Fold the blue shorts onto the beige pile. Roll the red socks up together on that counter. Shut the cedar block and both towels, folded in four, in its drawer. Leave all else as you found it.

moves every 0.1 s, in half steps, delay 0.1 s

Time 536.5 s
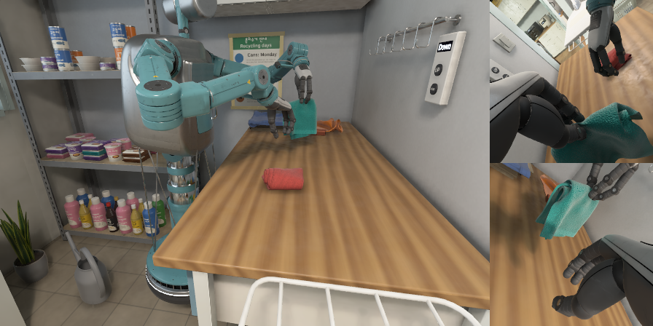C521 R530552459511599509578486561029t515524625i521569625m505569625e454519392 L556531499502599486485514598003t514466625i522448626m503448627e525514588

hold
hold
hold
hold
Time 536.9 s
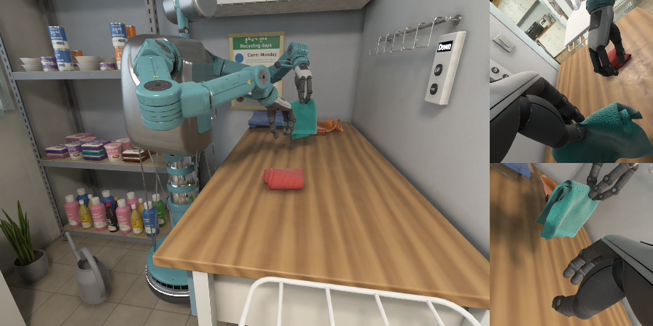C521 R530552459511599509578486561029t515524625i521569625m505569625e454519392 L556531499502599486485514598003t514466625i522448626m503448627e525514588

hold
hold
hold
hold
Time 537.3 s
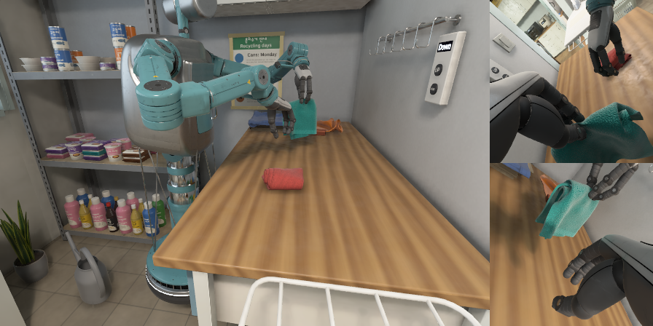C521 R530552459511599509578486561029t515524625i521569625m505569625e454519392 L556531499502599486485514598003t514466625i522448626m503448627e525514588

hold
hold
B500499494
B501498484
